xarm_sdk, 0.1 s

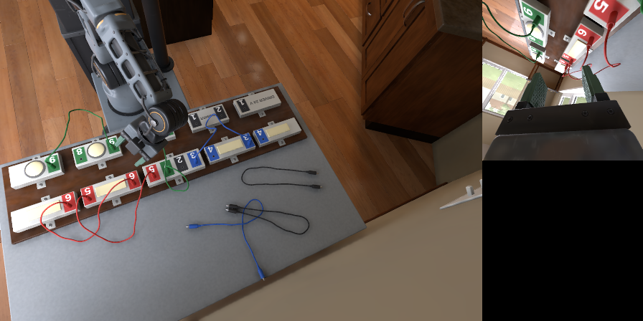R 384 -34 167, -16 -58 -80, 81 39 -44, 61. Base. Camera 774 31 867, -33 26 -91, 41 91 11
arm.set_servo_cartesian([383.5, -33.5, 166.6, -150.9, 24.1, 128.6])
arm.set_gripper_position(555)
base.move(0.0, 0.0, 0.0)

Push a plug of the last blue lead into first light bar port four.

arm.set_servo_cartesian([413.6, -19.1, 172.4, -143.0, 16.8, 145.4])
